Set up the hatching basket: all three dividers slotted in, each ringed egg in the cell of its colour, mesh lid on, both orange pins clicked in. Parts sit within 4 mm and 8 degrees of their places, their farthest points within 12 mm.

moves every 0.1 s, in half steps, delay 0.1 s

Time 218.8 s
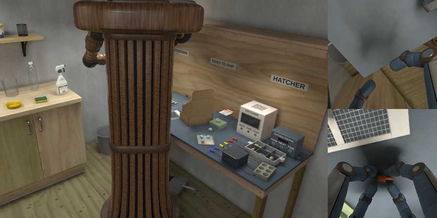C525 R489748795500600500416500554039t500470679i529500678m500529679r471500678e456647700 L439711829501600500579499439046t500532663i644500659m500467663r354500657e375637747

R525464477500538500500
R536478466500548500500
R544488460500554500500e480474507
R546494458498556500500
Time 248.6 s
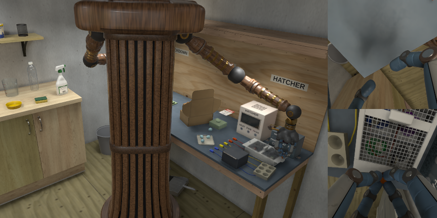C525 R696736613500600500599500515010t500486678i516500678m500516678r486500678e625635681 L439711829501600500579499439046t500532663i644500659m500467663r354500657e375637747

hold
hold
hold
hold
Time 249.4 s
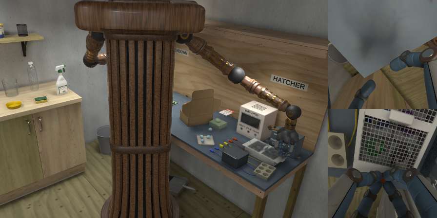C525 R696737613500600500599500515010t500486678i516500678m500516678r486500678e625636682 L439711829501600500579499439046t500532663i644500659m500467663r354500657e375637747

R498504498
R498506498
R498510498i483500490m499482489r518499489
R496514498t500515491i481500489m499480488r520499488
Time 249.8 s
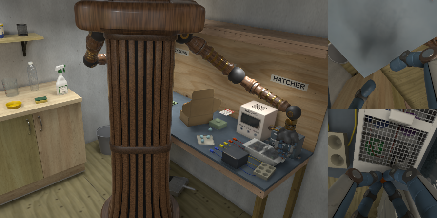C525 R696737613500600500599500515010t500486678i516500678m500516678r486500678e624636681 L439711829501600500579499439046t500532663i644500659m500467663r354500657e375637747

R496514500
R496518500
R496522500
R496522500
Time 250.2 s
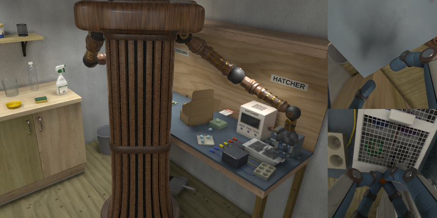C525 R696738613501600500599499515010t500486678i516500678m500516678r486499678e624636681 L439711829501600500579499439046t500532663i644500659m500467663r354500657e375637747

Ri480500487m500479487r521501487
hold
hold
R496520500502500502500
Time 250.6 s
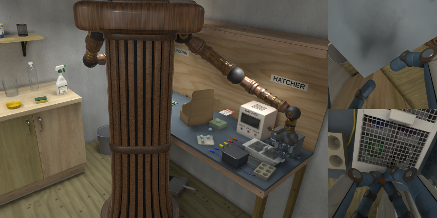C525 R696738613501600499599499515010t500487678i516500677m500516678r486500678e624636680 L439711829501600500579499439046t500532663i644500659m500467663r354500657e375637747

hold
R496514500
R496504500
R496502500
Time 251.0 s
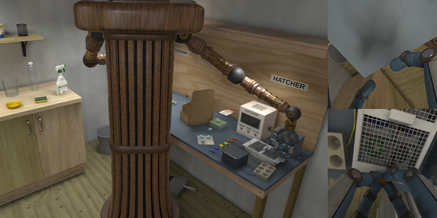C525 R696738613500600500599500515010t500487678i516500677m500516678r486500678e624636680 L439711829501600500579499439046t500532663i644500659m500467663r354500657e375637747

hold
hold
R498498498
R498498498
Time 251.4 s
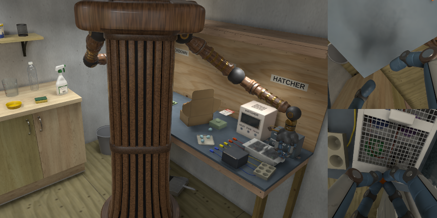C525 R696738613500600500599500515010t500487678i516500677m500516678r486500678e624636680 L439711829501600500579499439046t500532663i644500659m500467663r354500657e375637747

hold
hold
hold
R498498498
hold
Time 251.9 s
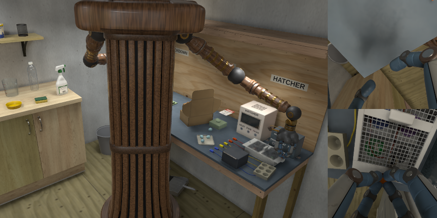C525 R696738613500600500599500515010t500487678i516500677m500516678r486500678e624636680 L439711829501600500579499439046t500532663i644500659m500467663r354500657e375637747

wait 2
Rt500508495i487500493m500487493r513500493
Rt500501499i498500499m500498499r502500499
Rt500499500i501500500m500501500r499500500
Rt500499500i501500500m500501500r499500500
Rt500499499i501500499m500502499r498500499
Rt500498499i502500499m500502499r498500499
Rt500491500i508500500m500508500r491500500
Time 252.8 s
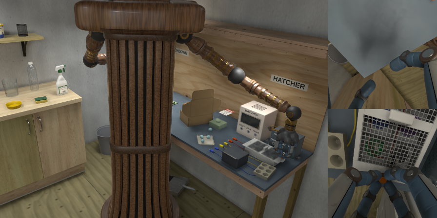C525 R696738613500600500599500515015t500484678i518500678m500518678r484500678e624636680 L439711829501600500579499439046t500532663i644500659m500467663r354500657e375637747

Rt500490501i510500501m500509501r490500501
Ri507500501m500506501
Ri503500501
hold
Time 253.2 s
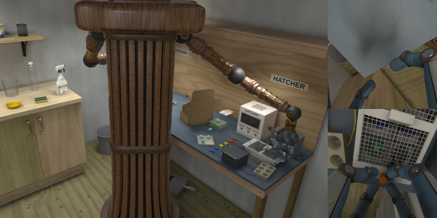C525 R696738613500600500599500515032t500474679i526500678m500526678r475500678e624636680 L439711829501600500579499439046t500532663i644500659m500467663r354500657e375637747

hold
hold
hold
R498500498
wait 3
R496490500
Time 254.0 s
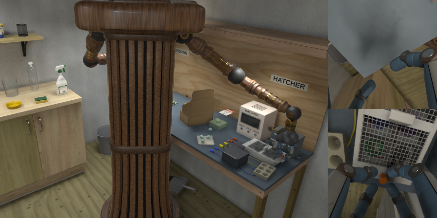C525 R696738613500600500599500515033t500474679i527500679m500526679r473500679e624636680 L439711829501600500579499439046t500532663i644500659m500467663r354500657e375637747

R496482502
R498484500
hold
hold
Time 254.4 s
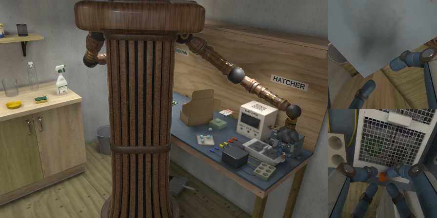C525 R696736613500600500599500515033t500474679i527500679m500526679r473500679e624636682 L439711829501600500579499439046t500532663i644500659m500467663r354500657e375637747

R498500498
Rt500503500i498500500m500498500r503500500
Rt500505500i495500500m500496500r505500500
Rt500505500m500496500
Rt500505500i495500500m500495500r505500500
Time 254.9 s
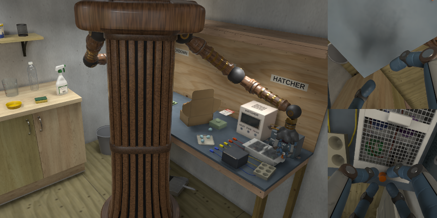C525 R696736613500600500599500515027t500477679i524500679m500524679r476500679e624636682 L439711829501600500579499439046t500532663i644500659m500467663r354500657e375637747

Rt500505500i495500500m500495500r505500500
Rt500505500i495500500m500495500r505500500
Rt500505500i495500500m500495500r506500500
Rt500505500i495500500m500495500r506500500
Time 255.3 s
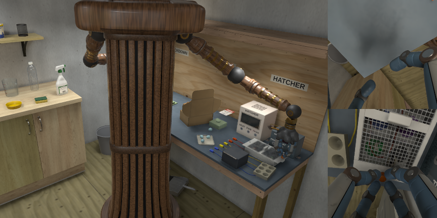C525 R696736613500600500599500515016t500483679i519500679m500519679r482500679e624636682 L439711829501600500579499439046t500532663i644500659m500467663r354500657e375637747

Rt500505500i495500500m500495500r506500500
Rt500505500i494500500m500495500r506500500
Rt500505500i494500500m500494500r501500499
Rt500506499i494500499m500499499
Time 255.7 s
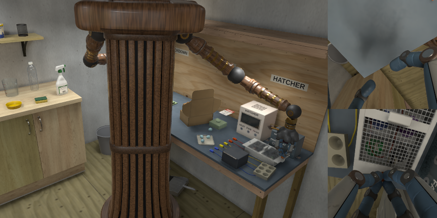C525 R696736613500600500599500515006t500489680i513500680m500514680r487500680e624636682 L439711829501600500579499439046t500532663i644500659m500467663r354500657e375637747

Rt500502499m500497499r503500499
Rt500507496i490499494m500489494r512500495
Rm500489495
R498504498i490499494
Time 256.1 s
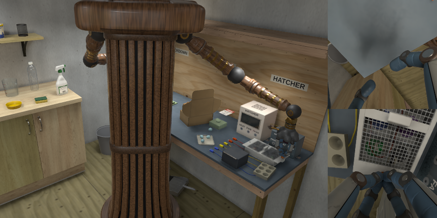C525 R696736613500600500599500515003t500490680i511501680m500512680r488500680e624636682 L439711829501600500579499439046t500532663i644500659m500467663r354500657e375637747

R498508498
R498512498m500491495
R498514498
R496518498500500500500
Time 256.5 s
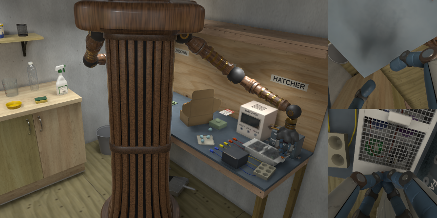C525 R696736613500600500599500515002t500490680i511500679m500512679r488500680e624636682 L439711829501600500579499439046t500532663i644500659m500467663r354500657e375637747

R496520498r510500495
R496522500
R496524500
R500500498500500500500
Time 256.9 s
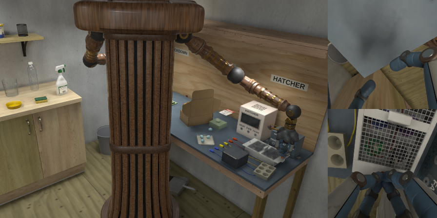C525 R696737613500600500599500515002t500490680i511500679m500512679r488500680e624636681 L439711829501600500579499439046t500532663i644500659m500467663r354500657e375637747

R500494498
hold
Rt500507496i489500495m500490495r511499494
hold
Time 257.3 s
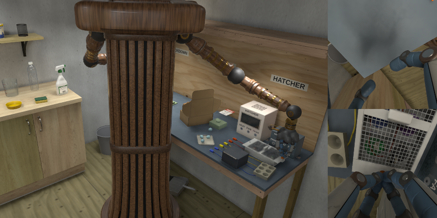C525 R696737613500600500599500515001t500491679i511501679m500512679r489501680e624636682 L440711829500600500579500439046t500532663i644500659m500467663r354500657e375637747

Rt500508495i488499493m500489494r512499493
R498498498t500509495i487499492m500488493r514499492
Ri486499491m500486492r515499491
Rt500510494i485499491m500485492r516499491
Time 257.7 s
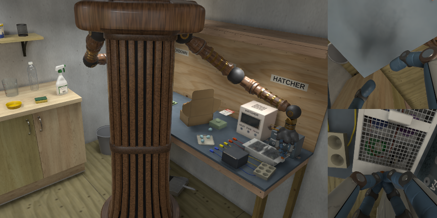C525 R696736613500600500599500515001t500491679i511501679m500511679r489500680e624636682 L439711829501600500579499439046t500532663i644500659m500467663r354500657e375637747

Rt500511493i484500490m500484491r517500490
Rt500512493i483500490m500484490r518500489
Rt500513493i482500489m500483489r519500489
R496490500t500511493i483500489m500484490r518500489 Lt500497500i502500498m500505500
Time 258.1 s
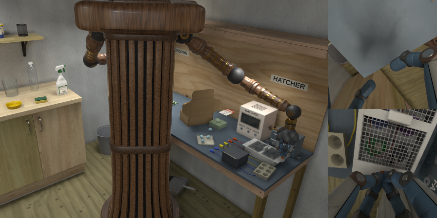C525 R696736613500600500599500515000t500491679i511500679m500510679r489500679e624636682 L439711829501600500579499439046t500532663i644500659m500467663r354500657e375637747

R494470502t500501496i495500494m500495494r506500494 Lt500492500m500510500
R489450513500502500500t500484502i510499499m500511499r490500499 Lt500490500m500510500
R478436533t500483501i517500500m500518501r482500500 Lt500494500m500505500
R467432556500504502500t500484501e486494587 Lt500499499m500502499r501500501
